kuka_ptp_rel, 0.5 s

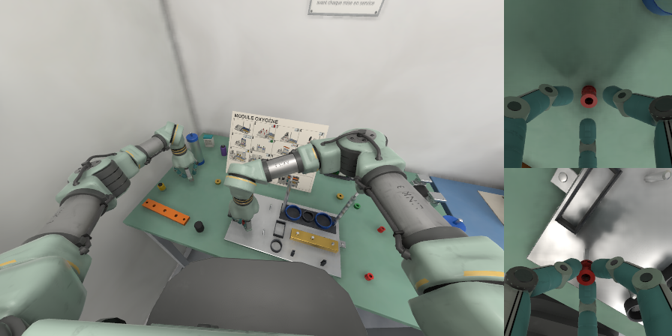R joints 86 5 -107 105 -125 89 -8, 387 46 930, 0 0 -100, -12 -99 0, 11, tips 0 -16 146, 12 6 146, -11 6 146. L joints 69 32 -74 52 -138 100 -42, 621 330 895, 0 0 -100, 87 -49 0, 34, tips 0 25 146, 21 -13 146, -21 -13 146. Torso joints 457. Base. Camera 108 6 1494, 70 4 -72, 5 -100 0

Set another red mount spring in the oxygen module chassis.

R: PTP_REL {A1 -2.28, A2 -0.30, A3 -1.56, A4 -1.43, A5 -1.75, A6 -1.60, A7 0.39}
R: GRIP(0.0)
L: PTP_REL {A1 -1.01, A2 -0.75, A3 0.18, A4 -1.66, A5 0.27, A6 -1.67, A7 -0.14}
L: GRIP(15.6)
L: SET_thumb({thumb_x 0.0, thumb_y -8.4, thumb_z 0.0})
L: SET_index({index_x -6.3, index_y 4.1, index_z 0.0})
L: SET_middle({middle_x 6.3, middle_y 4.2, middle_z 0.0})
